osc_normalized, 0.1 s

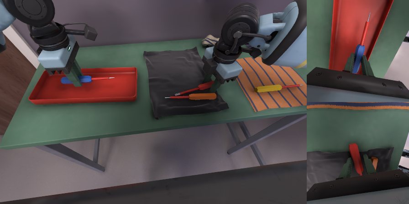R 504 -242 14, 0 -1 -100, -98 -19 1, 34. L 534 186 70, -1 1 -100, -100 4 1, 22. Base. Head -7 56. Camera 213 -8 381, 55 -7 -83, -12 -99 0

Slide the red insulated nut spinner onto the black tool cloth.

[0.000, 0.000, 0.000, 0.000, 0.000, 0.000, 0.45, 0.000, 0.000, 0.000, 0.000, 0.000, 0.000, 0.84, 0.000, 0.000, 0.000, 0.000, 0.000]
